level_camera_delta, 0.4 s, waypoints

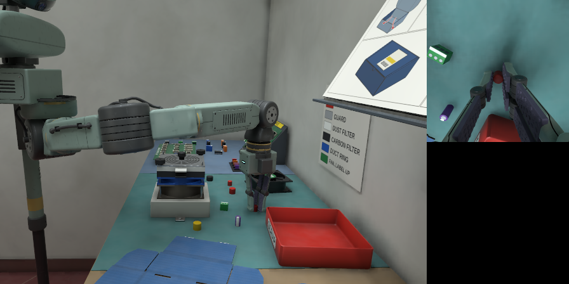R 124 345 841, 0 100 0, 92 0 40, 14. Base. Camera 366, 1 21 98, 100 -3 0

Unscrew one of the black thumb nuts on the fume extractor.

R500501500500500500520 B499500500
